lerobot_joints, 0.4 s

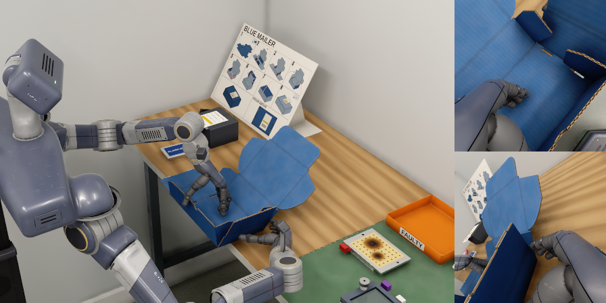R joints 66 60 -87 71 137 -58 0, 532 -190 61, -21 95 -23, 97 18 -15, 96, tips 15 -10 124, 22 106 124, 4 103 125, -12 104 121, -28 102 103. L joints 19 67 -67 84 65 -90 40, 477 -1 43, -44 -8 -89, -84 37 39, 96, tips 16 9 122, 21 -106 124, 4 -106 125, -12 -104 122, -28 -104 102. Torso joints 517. Base. Camera -308 -1372 1221, 45 72 -53, 85 -53 0
{"right_j1.pos": 66.2, "right_j2.pos": 60.4, "right_j3.pos": -87.0, "right_j4.pos": 70.8, "right_j5.pos": 136.5, "right_j6.pos": -58.0, "right_j7.pos": 0.4, "right_grip.pos": 100, "right_thumb_x.pos": 15.1, "right_thumb_y.pos": -10.3, "right_thumb_z.pos": 123.5, "right_index_x.pos": 21.7, "right_index_y.pos": 105.6, "right_index_z.pos": 124.3, "right_middle_x.pos": 4.4, "right_middle_y.pos": 103.4, "right_middle_z.pos": 124.8, "right_ring_x.pos": -12.4, "right_ring_y.pos": 104.2, "right_ring_z.pos": 121.3, "right_little_x.pos": -27.6, "right_little_y.pos": 102.5, "right_little_z.pos": 103.3, "left_j1.pos": 18.7, "left_j2.pos": 67.2, "left_j3.pos": -66.7, "left_j4.pos": 83.6, "left_j5.pos": 65.3, "left_j6.pos": -89.7, "left_j7.pos": 39.5, "left_grip.pos": 100, "left_thumb_x.pos": 15.5, "left_thumb_y.pos": 9.0, "left_thumb_z.pos": 122.3, "left_index_x.pos": 20.8, "left_index_y.pos": -106.2, "left_index_z.pos": 124.0, "left_middle_x.pos": 3.8, "left_middle_y.pos": -106.0, "left_middle_z.pos": 125.0, "left_ring_x.pos": -12.1, "left_ring_y.pos": -103.8, "left_ring_z.pos": 122.5, "left_little_x.pos": -28.1, "left_little_y.pos": -104.4, "left_little_z.pos": 102.2, "t1.pos": 517.2, "forward.pos": 0.0, "left.pos": 0.0, "turn_left.pos": 0.0}

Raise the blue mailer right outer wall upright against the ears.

{"right_j1.pos": 51.9, "right_j2.pos": 64.8, "right_j3.pos": -82.4, "right_j4.pos": 53.7, "right_j5.pos": 139.0, "right_j6.pos": -60.4, "right_j7.pos": 3.6, "right_grip.pos": 100, "right_thumb_x.pos": 15.1, "right_thumb_y.pos": -10.4, "right_thumb_z.pos": 123.5, "right_index_x.pos": 21.3, "right_index_y.pos": 104.1, "right_index_z.pos": 125.1, "right_middle_x.pos": 4.4, "right_middle_y.pos": 103.5, "right_middle_z.pos": 124.8, "right_ring_x.pos": -12.3, "right_ring_y.pos": 104.0, "right_ring_z.pos": 121.3, "right_little_x.pos": -27.6, "right_little_y.pos": 102.6, "right_little_z.pos": 103.4, "left_j1.pos": 18.3, "left_j2.pos": 66.4, "left_j3.pos": -66.9, "left_j4.pos": 81.7, "left_j5.pos": 66.5, "left_j6.pos": -89.9, "left_j7.pos": 38.3, "left_grip.pos": 100, "left_thumb_x.pos": 12.5, "left_thumb_y.pos": 7.0, "left_thumb_z.pos": 123.3, "left_index_x.pos": 21.1, "left_index_y.pos": -105.7, "left_index_z.pos": 124.2, "left_middle_x.pos": 3.6, "left_middle_y.pos": -106.5, "left_middle_z.pos": 125.5, "left_ring_x.pos": -14.1, "left_ring_y.pos": -110.8, "left_ring_z.pos": 120.5, "left_little_x.pos": -28.1, "left_little_y.pos": -104.4, "left_little_z.pos": 102.2, "t1.pos": 517.3, "forward.pos": 0.0, "left.pos": 0.0, "turn_left.pos": 0.0}
